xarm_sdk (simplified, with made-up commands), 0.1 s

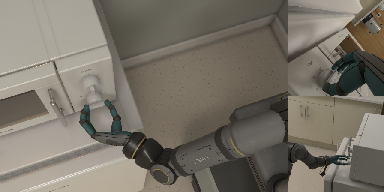R 261 527 95, 100 1 0, -1 100 -6, 35, tips 13 14 104, 18 61 106, 3 62 106. Camera -46 544 990, 31 -14 -94, -33 -94 3
arm.set_servo_cartesian([261.4, 526.7, 95.0, -92.3, 86.6, -91.9])
arm.set_gripper_position(366)
arm.move_thumb(13.4, 14.5, 104.2)
arm.move_index(17.9, 61.4, 105.6)
arm.move_middle(3.1, 62.3, 105.8)

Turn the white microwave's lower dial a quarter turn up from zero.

arm.set_servo_cartesian([222.3, 526.3, 99.4, -90.3, 86.6, -90.1])
arm.set_gripper_position(421)
arm.move_thumb(13.4, 10.4, 104.2)
arm.move_index(17.9, 64.9, 105.6)
arm.move_middle(3.1, 65.1, 105.8)
